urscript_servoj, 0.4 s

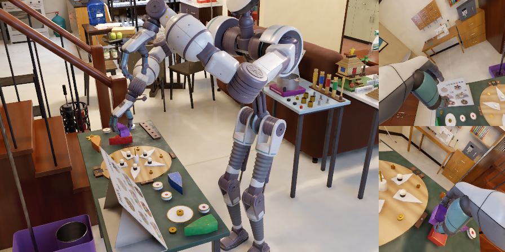R joints 18 78 -30 120 34 -53 62, 544 -449 901, 0 1 -100, 98 -18 0, 47, tips 22 22 153, 30 89 154, 6 90 154. L joints 100 26 -58 103 58 -108 62, 693 6 1370, -1 0 -100, -100 0 1, 50, tips 22 -23 153, 30 -93 155, 6 -93 154. Torso joints 547. Camera 1435 1262 1819, -56 -70 -43, -77 64 -3
servoj([0.3090, 1.3636, -0.5314, 2.0890, 0.5904, -0.9210, 1.0861]) # right
rq_move(154) # right
set_thumb([0.022, 0.022, 0.153]) # right
set_index([0.030, 0.089, 0.154]) # right
set_middle([0.006, 0.090, 0.154]) # right
servoj([1.7451, 0.4461, -1.0122, 1.7935, 1.0103, -1.8813, 1.0855]) # left
rq_move(148) # left
set_thumb([0.022, -0.023, 0.153]) # left
set_index([0.030, -0.093, 0.155]) # left
set_middle([0.006, -0.093, 0.154]) # left
set_torso([0.547])

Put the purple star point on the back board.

servoj([0.5075, 1.0857, -0.6040, 2.0834, 0.5592, -1.1254, 0.8837]) # right
rq_move(186) # right
set_thumb([0.022, 0.035, 0.151]) # right
set_index([0.030, 0.082, 0.153]) # right
set_middle([0.006, 0.084, 0.153]) # right
rq_move(146) # left
set_thumb([0.022, -0.022, 0.154]) # left
set_index([0.030, -0.094, 0.155]) # left
set_middle([0.006, -0.093, 0.155]) # left
